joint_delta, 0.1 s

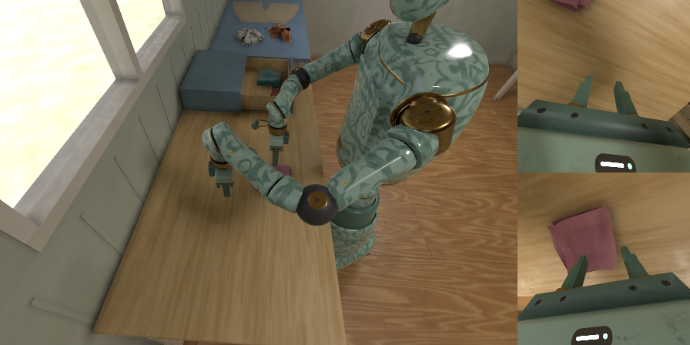R joints 58 11 -74 97 93 -113 114, 393 30 78, -1 15 -99, 1 -99 -15, 61. L joints 72 37 -65 82 111 -120 -91, 546 250 157, 0 0 -100, -17 99 0, 40. Torso joints 354. Base. Camera 419 716 813, 3 -63 -77, -100 -8 2

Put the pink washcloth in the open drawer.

R477488497467458529468500 L499501500501500501500500 B500500500
